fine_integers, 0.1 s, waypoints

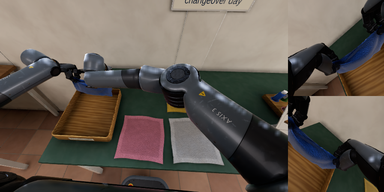R 608 263 166, 0 1 -100, 100 10 0, 0, tips 18 44 120, 25 60 124, 6 60 125, -13 55 121. L 600 442 175, 0 0 -100, -100 5 0, 3, tips 17 -40 122, 25 -59 125, 6 -59 125, -13 -52 121. Base. Head 4 50. Camera 127 6 628, 64 5 -77, 7 -100 0
60835,26262,16550,-21083,-23241,-60,0,1778,4394,12030,2469,6004,12437,560,6045,12460,-1326,5487,12141,59970,44178,17543,21655,-22708,-40,269,1705,-3970,12174,2455,-5885,12495,560,-5893,12536,-1298,-5154,12079,0,0,0,715,8733

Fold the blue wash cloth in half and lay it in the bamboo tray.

60778,26214,16535,-21090,-23240,-50,0,2098,6446,10965,2372,4232,11721,560,5084,11999,-1350,5544,12134,59987,44205,17417,21661,-22708,-39,0,2064,-6672,10862,2263,-3953,11649,560,-4710,11994,-1304,-5121,12068,-10,0,-3,730,8726
